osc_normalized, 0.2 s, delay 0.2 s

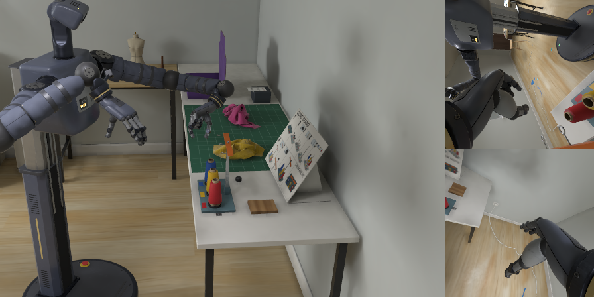R 440 -321 1248, 0 0 -100, 100 0 0, 96, tips 15 -12 123, 21 106 124, 4 106 125, -13 107 122, -28 104 102. L 533 146 1074, 20 -64 -74, 96 30 0, 23, tips 15 -21 124, 15 -73 125, 7 -43 74, -10 -40 66, -21 -39 59. Base. Camera 1103 -1666 1903, -23 88 -42, 96 26 2

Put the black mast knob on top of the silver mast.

[0.000, 0.000, 0.000, 0.000, 0.000, 0.000, -1.00, 0.000, 0.000, 0.000, 0.000, 0.000, 0.000, 0.000, 0.000, 0.000, 0.000, 0.000, 0.000, 0.000, 0.000, 0.000, 0.000, 0.000, 0.000, 0.000, 0.000, 0.000, -0.92, 0.002, 0.097, -0.014, 0.033, -0.087, -0.012, 0.001, -0.279, 0.156, 0.000, 0.000, 0.000, 0.000, 0.000, 0.000, 0.000, 0.000, 0.000]
